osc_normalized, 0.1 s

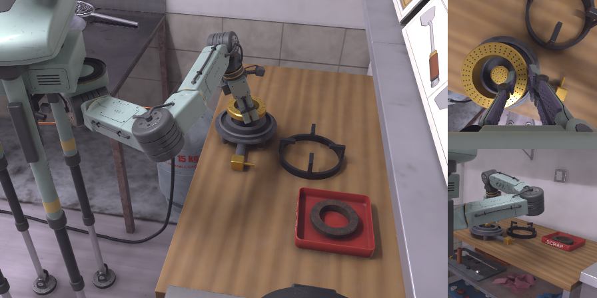R 688 38 114, 34 2 -94, 9 -100 1, 23. Base. Camera 495 -1111 912, 8 77 -63, 100 -9 2

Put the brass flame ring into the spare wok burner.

[0.003, -0.001, -0.043, 0.000, 0.000, 0.000, 1.00, 0.000, 0.000, 0.000]
